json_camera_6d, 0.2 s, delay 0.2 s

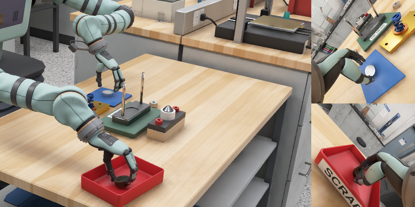R -76 169 1149, 14 95 28, 88 1 -47, 31, tips 13 16 105, 18 60 106, 3 60 105. L -154 -57 1640, -8 92 38, -89 -24 40, 49, tips 13 -9 104, 18 -70 106, 3 -70 106. Base. Camera 619, 8 -92 -38
{"right": {"position": [-0.076, 0.169, 1.149], "rotation": [0.448, -0.308, 0.839, 0.883, 0.008, -0.469], "gripper": 0.031, "thumb": [0.013, 0.016, 0.105], "index": [0.018, 0.060, 0.106], "middle": [0.003, 0.060, 0.105]}, "left": {"position": [-0.154, -0.057, 1.640], "rotation": [-0.455, 0.303, -0.838, -0.887, -0.236, 0.396], "gripper": 0.049, "thumb": [0.013, -0.009, 0.104], "index": [0.018, -0.070, 0.106], "middle": [0.003, -0.070, 0.106]}, "base": [0.000, 0.000, 0.000]}

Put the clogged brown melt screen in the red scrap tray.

{"right": {"position": [-0.076, 0.161, 1.147], "rotation": [0.448, -0.307, 0.839, 0.883, 0.007, -0.469], "gripper": 0.039, "thumb": [0.013, 0.011, 0.105], "index": [0.018, 0.065, 0.106], "middle": [0.003, 0.065, 0.105]}, "left": {"position": [-0.156, -0.040, 1.648], "rotation": [-0.454, 0.301, -0.838, -0.887, -0.235, 0.396], "gripper": 0.036, "thumb": [0.013, -0.015, 0.104], "index": [0.018, -0.063, 0.106], "middle": [0.003, -0.061, 0.106]}, "base": [0.000, 0.000, 0.000]}
